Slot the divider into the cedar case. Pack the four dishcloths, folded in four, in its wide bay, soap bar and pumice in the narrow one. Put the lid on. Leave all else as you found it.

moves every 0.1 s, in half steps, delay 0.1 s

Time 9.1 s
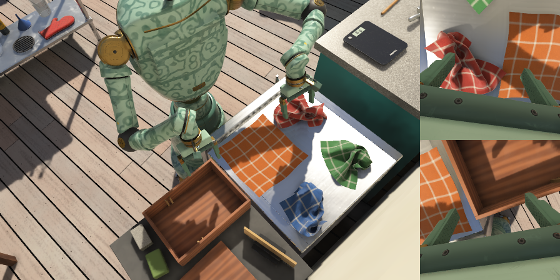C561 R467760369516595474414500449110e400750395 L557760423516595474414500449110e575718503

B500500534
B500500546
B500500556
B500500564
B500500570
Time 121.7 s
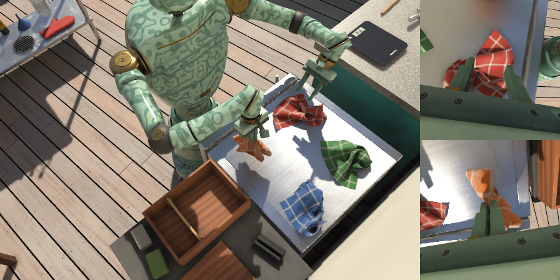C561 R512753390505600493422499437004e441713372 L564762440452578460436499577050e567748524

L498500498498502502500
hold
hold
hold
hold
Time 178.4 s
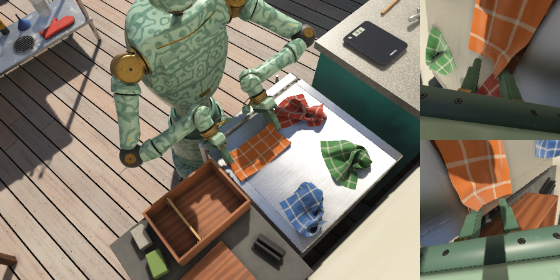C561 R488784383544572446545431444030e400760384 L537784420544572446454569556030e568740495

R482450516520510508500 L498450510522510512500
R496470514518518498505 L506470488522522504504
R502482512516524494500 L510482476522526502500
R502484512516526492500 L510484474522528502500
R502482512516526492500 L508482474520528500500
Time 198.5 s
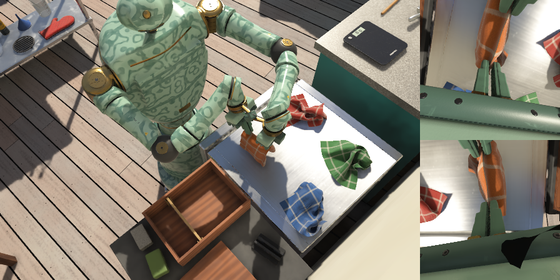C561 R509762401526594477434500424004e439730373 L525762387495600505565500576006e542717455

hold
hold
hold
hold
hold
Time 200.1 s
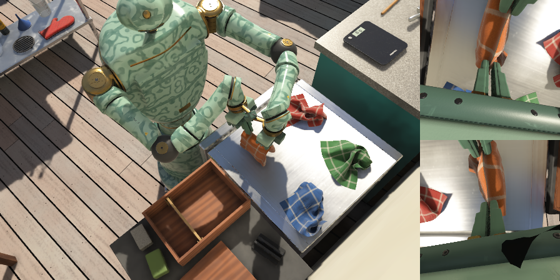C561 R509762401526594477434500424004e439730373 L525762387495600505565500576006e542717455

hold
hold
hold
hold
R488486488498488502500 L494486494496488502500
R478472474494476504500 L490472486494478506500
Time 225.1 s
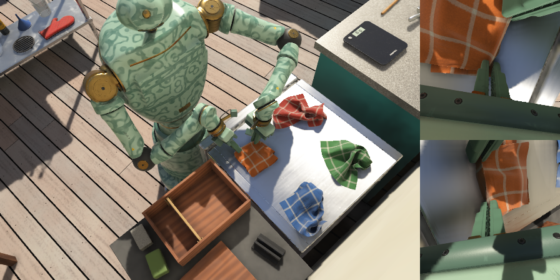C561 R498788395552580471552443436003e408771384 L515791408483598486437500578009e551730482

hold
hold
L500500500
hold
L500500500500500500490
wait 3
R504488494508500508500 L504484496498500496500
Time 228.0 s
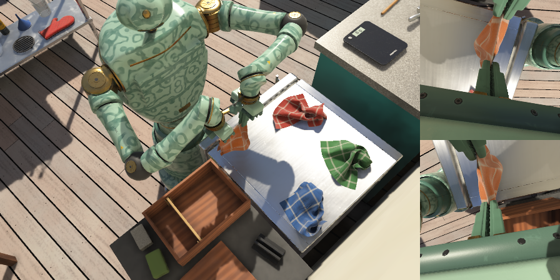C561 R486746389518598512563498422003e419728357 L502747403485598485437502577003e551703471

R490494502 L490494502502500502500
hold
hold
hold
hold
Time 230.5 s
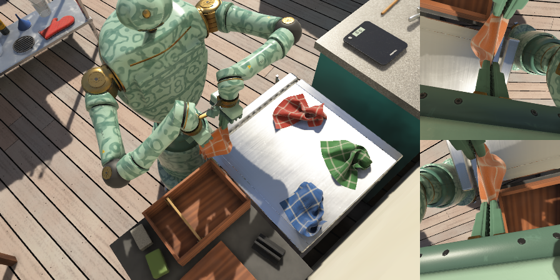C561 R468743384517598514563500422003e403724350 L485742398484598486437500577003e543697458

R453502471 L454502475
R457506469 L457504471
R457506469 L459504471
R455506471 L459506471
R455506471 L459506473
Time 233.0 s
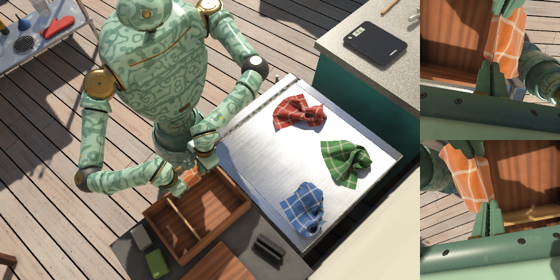C561 R449762350517598514563500422003e374738353 L466762364483598487437500578003e515709431

R516526482 L516526480
R514524484e520526512 L516524482
R516522482e520524512 L516524484
R516524482 L514524484
R514524484 L514524484
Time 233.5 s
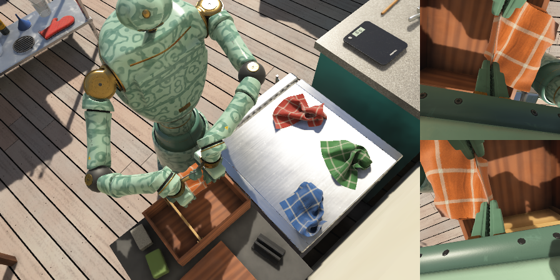C561 R453769345517598514563500422003e380744355 L470769358483598487437500578003e512714430

R514524484 L516522482
R514522484 L516522484
R514520482 L514520484
R514520484 L514520484
R514520484 L514520482
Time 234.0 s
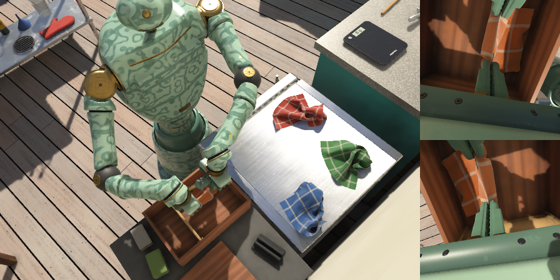C561 R457775340517598514563501422003e385748357 L474775354483598487437500578003e509718429

R514520484 L514520482
R516520482 L516520482
R520520478496500498500e528520513 L518520480496500498500
R521520474494500496500 L521522474494500496500
R523522472494500496500 L523522470494500496500
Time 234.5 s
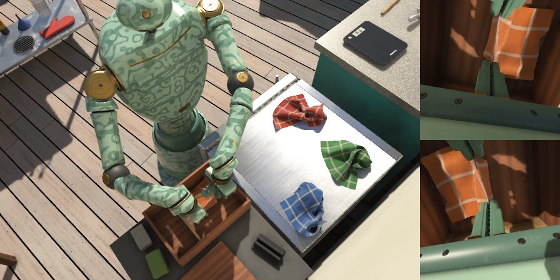C561 R462781334518598513563499422003e392751359 L479781348484598485437502578003e503721427

R521520472494500496500 L521520472494500496500
R514512484 L514512484
hold
hold
hold
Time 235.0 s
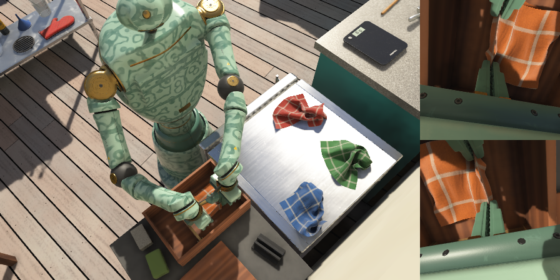C561 R466785330520598510563495423003e397753362 L482785343486597483437505578003e494722425

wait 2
R500498500
hold
R500498500
R500498500498500498500
hold
R500498502500500500500
R500500500502500500513 L500502500500500498513
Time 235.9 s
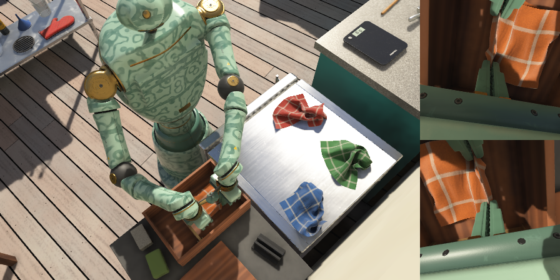C561 R466785329520597509563494423003e397754362 L482785343486597482437505578003e494722425

R500504500 L500504498
R498504498 L498502496
R500498498 L498496496
R504486494498500500500 L504486494498498498500
R510474490494500498500 L510474490494498496500
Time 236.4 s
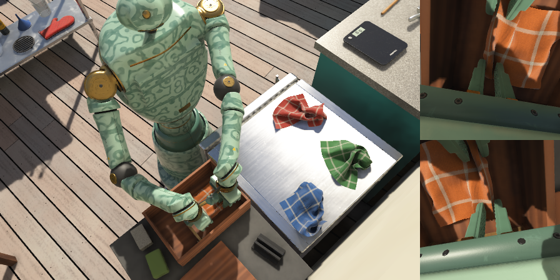C561 R466785329520597510563495423016e397754362 L483785342487598482437506578016e491722424

R510458490494500496504 L512460490494500496504
R508442494496500496500 L506442494494500496500
R500434500496500496510 L502432502496500498510
R494434512 L500432516
R490436520500500500510e490468482 L500436526500500500510
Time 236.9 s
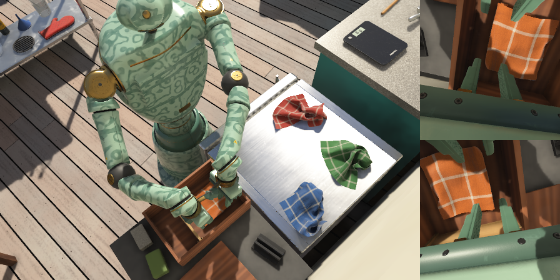C561 R467771327523597505563489423030e398748358 L484771341490597478437511577030e498717425

R492434522 L501436530
R492442524500500502503 L505444534502500500503
R495458528500500504500 L511458540504500500500e548472519
R499466530502500504503 L517466544506500500504
R501468532502500506500 L519468548506500500500
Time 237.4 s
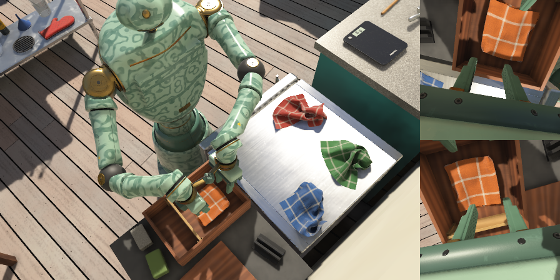C561 R466757334522597505563490423046e394739353 L486757350491597479437511577047e512710430

R501468532500500506504 L519468548506500500503
R501468532500500504500 L519468548506500498500
R498476524502500504500 L515476536506500500500
R498488512 L506488518
L500498504502500500500
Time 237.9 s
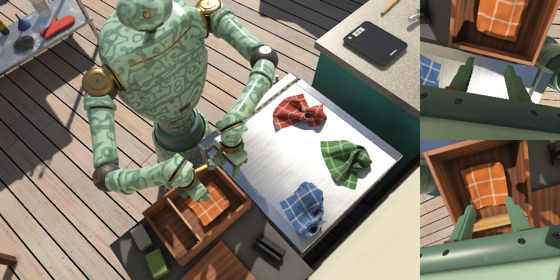C561 R466750341518598506563493422050e393730350 L490750361491598483437508577050e523704436

hold
hold
R523498528 L527498533502500500500
R545498553 L555498565504500500500
R555498567 L570500579506500500500
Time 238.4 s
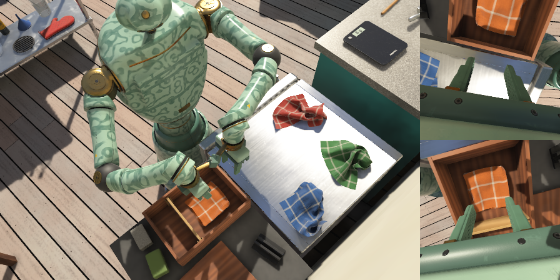C561 R469750344518598506563494422050e395730350 L494750365492598484437507577050e525704438

R553498567 L568500579506500500500
R549498563502498500500 L563500577506502498500
R551498563e556498517 L564498579506502498500
R553498565e558500521 L566498579506500500500
R553498565502500502500e556496521 L566500579506500500500
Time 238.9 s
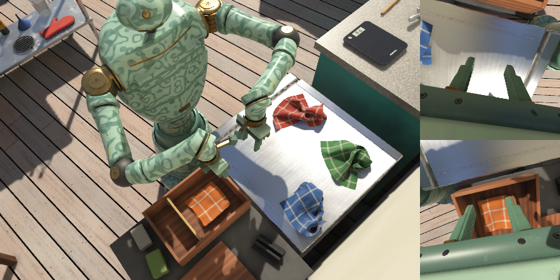C561 R483750361517598507563494423050e408728353 L511750386492599488437504578050e542703456

R551498563e556494523 L566500579508500498500
R551498563e557496527 L565500577
R551498565 L565498577506500500500
R551500565502500500500 L566500579506500500500
R551506563 L566506579506500498500
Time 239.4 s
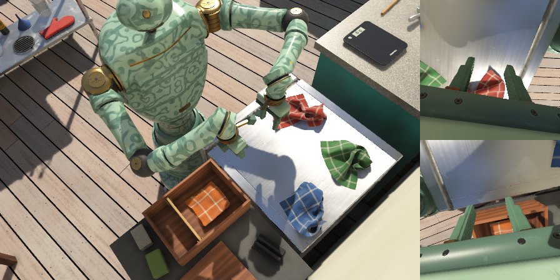C561 R498750379516598508563496423050e424726360 L529750406493599493437501578050e553704476

R549514561 L563514577504500496500
R549518563502500498500e549518545 L563518577504500496500
R549518563504500498500e547520549 L563518577
R549518561e545514551 L563518577504500498500
R547518561e543508553 L561518577504500496500
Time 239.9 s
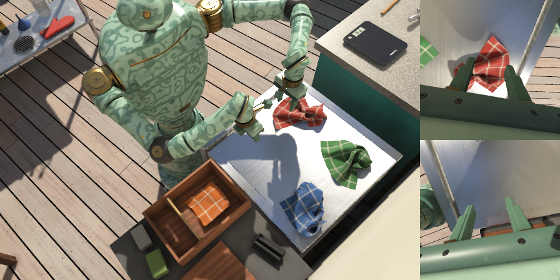C561 R511754395516598510563498423050e437728371 L546754427495600496437500578050e556706498

R547518561502500498500e543508555 L561518577504500496500
R549518561 L561518575504500496500
R549518561502500498500 L563518575
R547518561502500500500e537488555 L563518575502500496500
R547518561502500500500e535474551 L561518577502500496500
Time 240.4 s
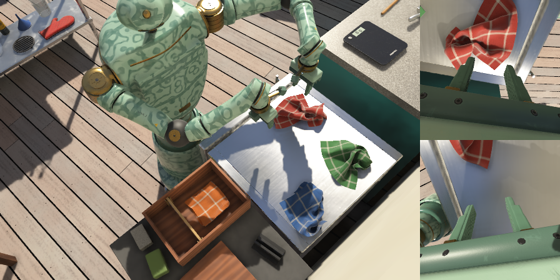C561 R525759412516598512563499423050e449729386 L563759447498600498437500578050e555709518

R545516555502500498500e529468547 L557516571504500496500
R529508533e517478528 L535510543
R510500510 L512502514
hold
L498498498
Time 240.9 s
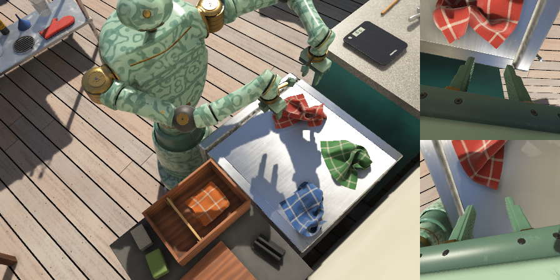C561 R532762421516598513563500423050e455723396 L573762459500600500437500578050e551710528

hold
hold
R498500500 L498498498
R496500498 L496498496 B500501500
R494500496 L494498496 B500503500
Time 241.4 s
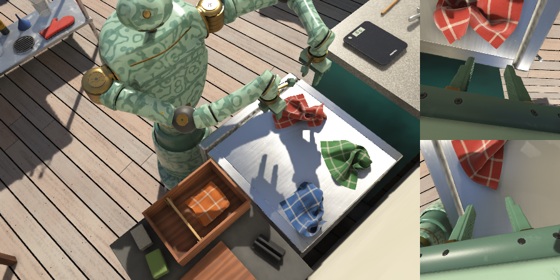C561 R532762421516598513563500423050e455723396 L572762459500600500437500578050e551710528

R492500496 L492500496 B500505500
R490500494 L490500494 B500506500
R488498490 L488500490 B500508500
R484498488 L484498488 B500509500
R484500488 L482498488 B500510500
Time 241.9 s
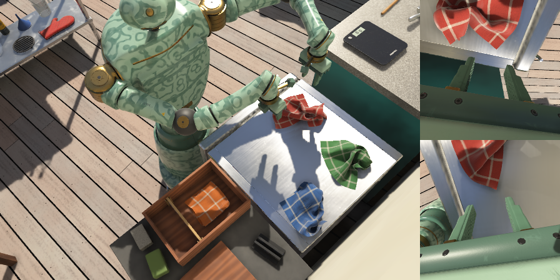C561 R532762421516598513563500423050e456725394 L572762459500600501437500578050e554710528

R482500486 L480498486 B500512500
R478498484 L480500484 B500513500
R478500484 L480500484 B500514500
R478500482 L476498482 B500514500
R476498480 L474498481 B500515500
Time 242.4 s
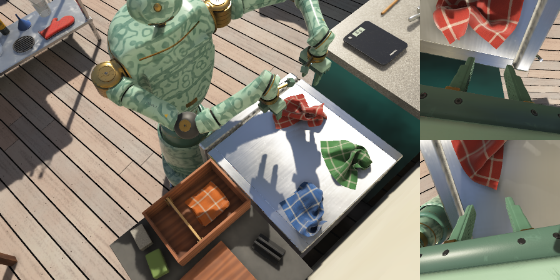C561 R532762421517598513563499423050e457727392 L572762459500600500437500578050e560710530

R474498481 L474500481 B500516500
R474500481 L474500481 B500517500
R474500481 L474498481 B500517500
R474500481 L474498481 B500516500
R474500479 L474498479 B500516500
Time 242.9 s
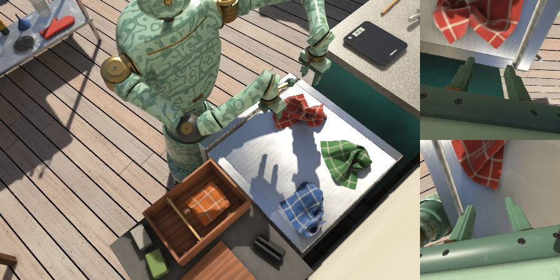C561 R532762421517598513563499423050e458729390 L572762459500600500437500578050e568710531

R472498479 L474500479 B500517500
R474498481 L474500481 B500517500
R476500482 L476500482 B500516500
R476500482 L476498482 B500515500
R476498480 L476498482 B500514499
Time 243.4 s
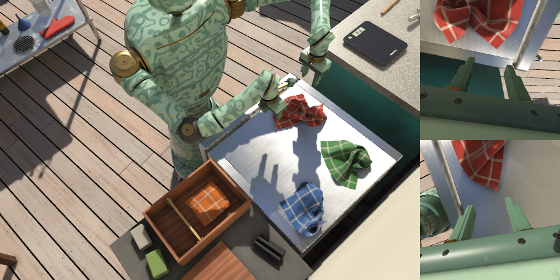C561 R532762421517598513563499423050e459730389 L573762459500600500437500578050e576710531

R480498482 L478498484 B500513499
R482498486 L480498484 B500512500
R482500488 L482500486 B500511501
R484500488 L484500488 B500510500
R486500488 L486498490 B500509500
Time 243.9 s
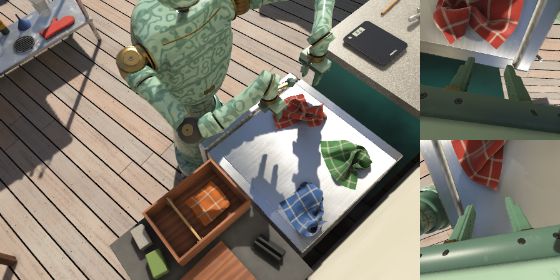C561 R532762421517598513563499423050e459730389 L572762459500600500437500578050e582710530

R488498490 L488498492 B500507500
R490498494e492508496 L490498494 B500506500
R492498496 L492498496 B500504500
R494500498 L494500498 B500503500
L496500498
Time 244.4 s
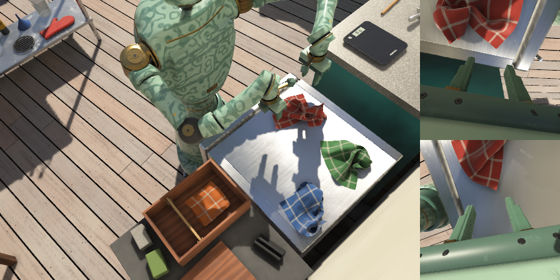C561 R532762421516598513563499423050e460731389 L573762459500600500437500578050e585710530

hold
L500498500
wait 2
R502508502498486500500 L496508502500506502500
R506518504498474502500 L494518502498514502500
R508524506498468502500 L492524504498518504500
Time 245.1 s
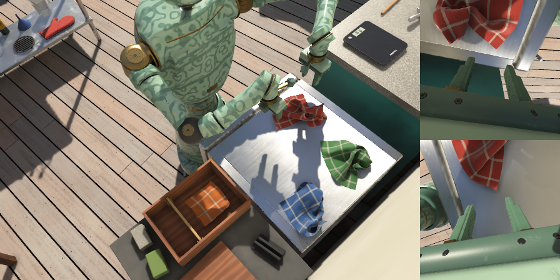C561 R533763421516598513566499425050e460732390 L572763459499600500438499579050e586711530

R506522506496468500500 L492524504498516504500
R506522506496468500500 L492522502498516504500
R506522504496470502500 L492522502498516504500
R506522504496470502500 L492522504496516504500
R506522504496468502500 L494522504496516504500
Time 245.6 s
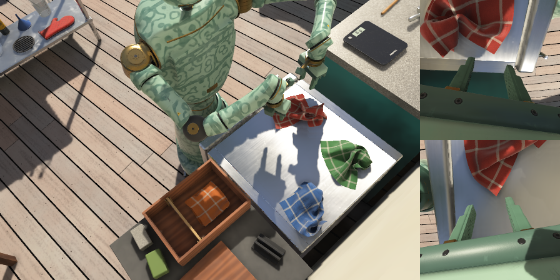C561 R535769422510598514585499448050e463735394 L570769460496600499451499587050e585715531

R506522504498468500500e512518522 L492522504498516502500
R506522504498468500500e512518524 L492522504498518502500
R506522504496470502500e512514522 L492522502498518504500
R508522506496470502500 L492522504498516504500
R508522504496468500500 L492522504498516504500
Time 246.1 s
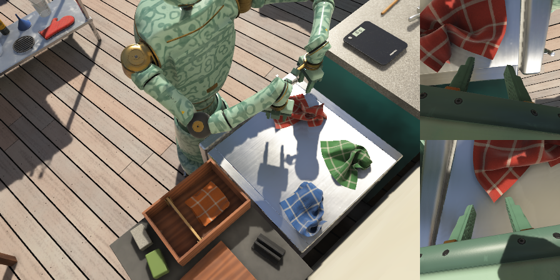C561 R536775423504599514597500475050e466739400 L569776461492600498466499594050e585718533

R506522504496470500500 L494524504498516504500
R504530504498476500500 L494532502498512502500
R504538504498480500500 L494540502498510502500
R504542504500484500500 L494544502500510502500
R504538504500486500500 L496540502500508502500
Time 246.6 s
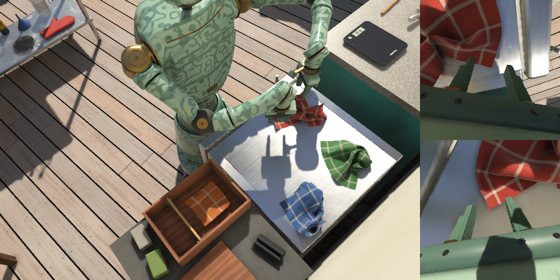C561 R538784424500599512600500500050e469743405 L567784461489599498479500598050e584722533

R502524502500490498500 L496524502
hold
hold
hold
hold
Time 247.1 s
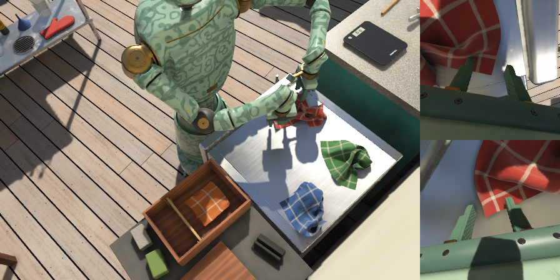C561 R539789425499599512600500508050e469746407 L566789462488599498482500598050e584725533

R500502500 L500502500500502500500
R500504500
R500504502 L498504500
R498504502 L498504500
R498504502 L498504502
R500504500 L498502502
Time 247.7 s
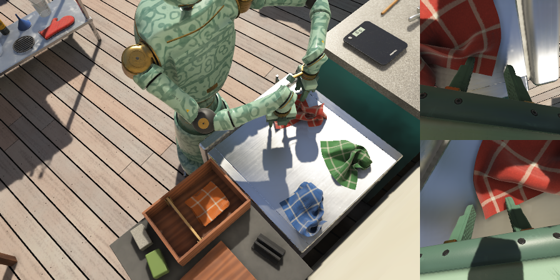C561 R539790425499599512600500507050e469746408 L566790462488599498483500599050e583726533

R500504500 L498502500
R500504502 L498504500
R498504502 L498504500
R498504502 L500504500
R498504500 L500504500
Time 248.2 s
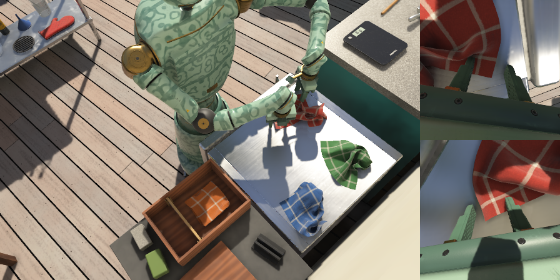C561 R539791425499599512600500507050e469747408 L566792462488599498483500599050e583726533

R500504500
R500506500
R500506500
hold
hold
hold
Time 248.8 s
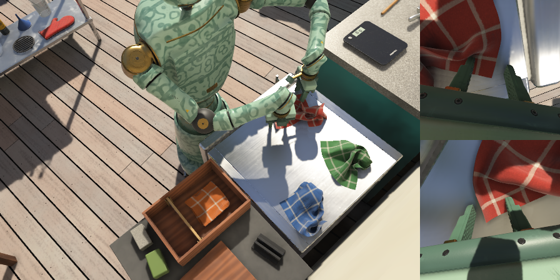C561 R539792425500599512600499508050e468748408 L566792462488599498483500599050e583726533

R500506500500502502490 L498504500500500500490
hold
R498506500500500502500
L500502502
R498504500500500502490 L500502502502500502490
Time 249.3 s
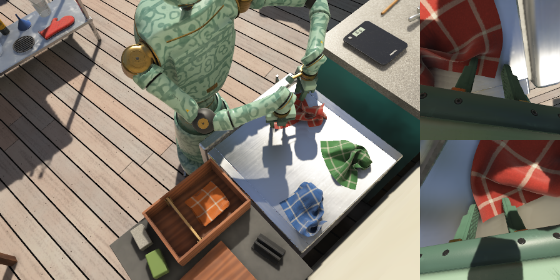C561 R539792425500599512600499507040e468747408 L566792461489599497483501599040e583726533

hold
hold
L500504502
R498506500
hold
hold
hold
R498504500
hold
hold
R498506500
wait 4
R498504500
hold
R498506500
hold
hold
hold
R498504500500500502490 L500504500502498500490
hold
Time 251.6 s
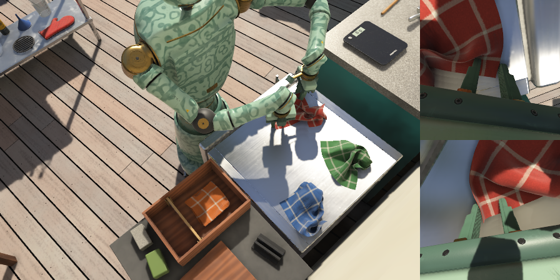C561 R539792425500599512600499507030e468747408 L566792462488599497483500599030e583726533

R498506500 L500504502500500500500
hold
L498504502500500500497
L498504500502500500490
hold
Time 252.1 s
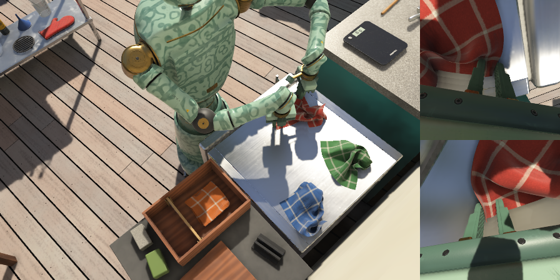C561 R539792425500599512600499507020e469747408 L566792461488599497483501599018e583726533

R498504500 L500504502502500502510
hold
R498506500 L500504500500500500500
hold
hold
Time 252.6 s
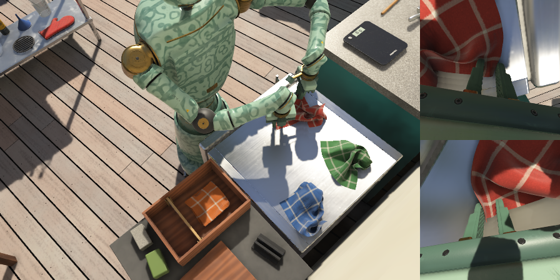C561 R539792425500599512600500507020e469747408 L566792462488599498483500599020e583726533

hold
hold
hold
R498504500
hold
hold
R500506500
hold
hold
hold
R498504500
hold
hold
R498506500
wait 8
R498504500
hold
R500506500
hold
L500502500
L500504500
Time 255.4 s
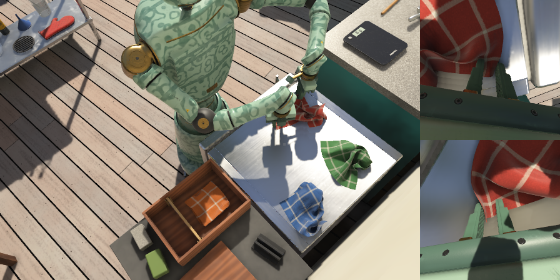C561 R539792425500599512600500507020e469747409 L566792462488599498483500599020e583726533

R498504500
hold
hold
hold
R500506500
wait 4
R498504500
R498504500500500500490 L500504500500500500490
hold
R498506500
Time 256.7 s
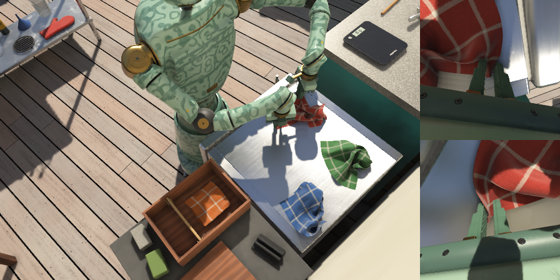C561 R539792425500599512600499507010e468747408 L566792461488599497483501599010e583726533

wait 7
R498504500
hold
R500506500
hold
hold
R498504500 L500506502
hold
L500504502
R500506500
hold
hold
hold
R498504500
hold
hold
R500506500
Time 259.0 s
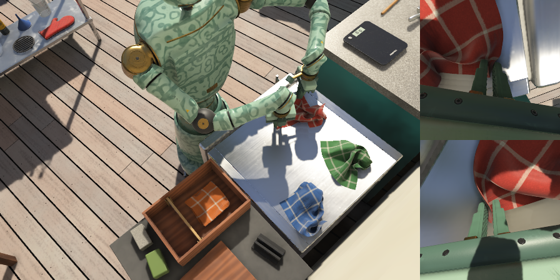C561 R539792425500599512600499507010e468747408 L566792461488599497483501599010e583726533

hold
hold
hold
R498504500 L500506502
hold
hold
R500506500 L500504502
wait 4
R498504500
hold
hold
R500506500
hold
hold
L500506500
R498504500
L500504502
hold
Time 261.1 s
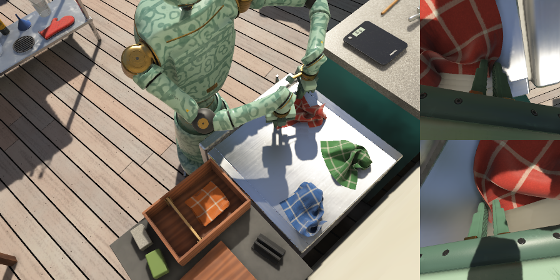C561 R539792425500599512600499507010e468747408 L566792462488599497483501599010e583726533

R500506500
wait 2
R500504500502500502495 L500504500502500500495
R498504500502500502495 L498506500502500500495
hold
L500504502
R500506500
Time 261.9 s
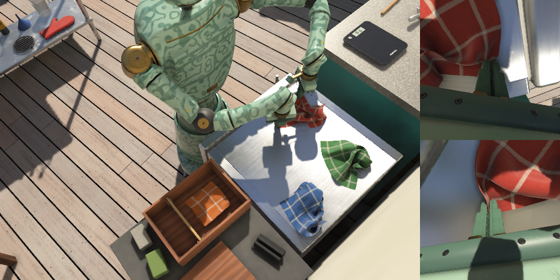C561 R539792425499599512600500508002e469747408 L566792462488599498483500599003e583726533

hold
hold
R500504500
hold
hold
hold
hold
R498506500
hold
hold
R500504500
hold
hold
R498506500
hold
R498504500
hold
hold
R500506500
hold
hold
R500504500
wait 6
R498506500
hold
R500504500
hold
hold
hold
hold
R498506500
hold
R500504500
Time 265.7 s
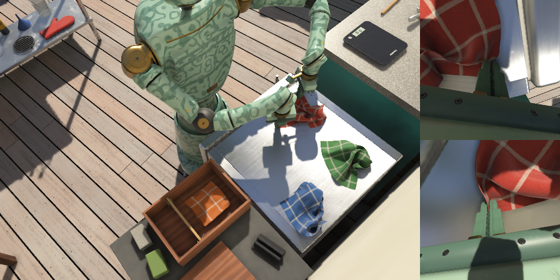C561 R539792425499599512600500508002e469747408 L566792462488599498483500599003e583726533

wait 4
R498506500
hold
R500504500
hold
hold
R498506500
hold
hold
hold
R500500500500500500500 L500500500
hold
hold
hold
R500500500500500500507 L500500500500500500506
